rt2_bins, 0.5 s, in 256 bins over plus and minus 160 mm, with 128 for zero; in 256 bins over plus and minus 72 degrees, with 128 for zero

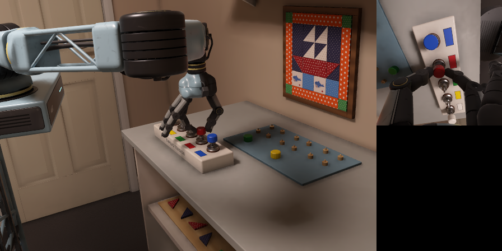R 581 86 100, 0 0 -100, -100 2 0, 24, tips 0 -25 176, 30 116 164, 0 22 178, -30 116 164. Base. Camera 351 -1066 541, 15 93 -35, 98 -19 -8

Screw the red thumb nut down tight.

0 128 128 128 128 128 53 240 128 128 128 128 118 134 128 128 128 128 119 134 128 128 128
